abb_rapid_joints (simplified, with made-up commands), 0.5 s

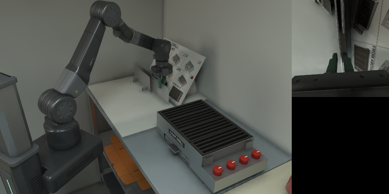R joints 9 49 68 0 63 110, 634 -158 955, 0 0 -100, 87 -49 0, 14. Torso joints 485. Base. Camera -492 -814 1603, 72 49 -48, 55 -83 -2
MoveAbsJ [9.1,48.9,67.9,-0.1,63.3,110.3], v10, fine, tool0;
g_MoveTo 14.4;
Set_torso [485.1];
Set_base [0.0,0.0,0.0];

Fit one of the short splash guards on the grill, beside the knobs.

MoveAbsJ [6.0,49.8,66.0,0.1,64.2,113.3], v80, fine, tool0;
Set_base [0.0,-0.1,0.0];
